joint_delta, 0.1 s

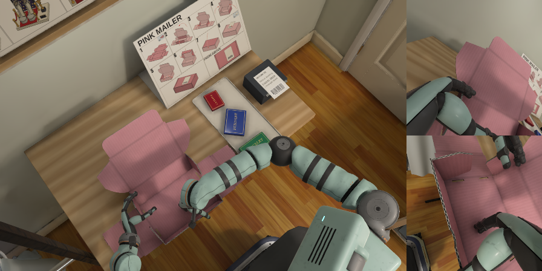R joints 91 11 -70 77 109 -107 93, 423 116 899, -47 -20 -86, 79 34 -51, 81, tips 13 -7 103, 17 88 105, 3 88 106. L joints 24 63 -20 103 111 -27 59, 549 232 951, 17 -97 -16, -95 -20 23, 73, tips 13 3 105, 18 -81 105, 6 -84 105. Torso joints 217. Base. Camera 217 257 2222, 28 -23 -93, -64 -77 0

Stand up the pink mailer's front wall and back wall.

R495493498480505498487500t499501500i500501499m496525492 L430480550539512515431498t500499500i500500500m497504501 B500500500
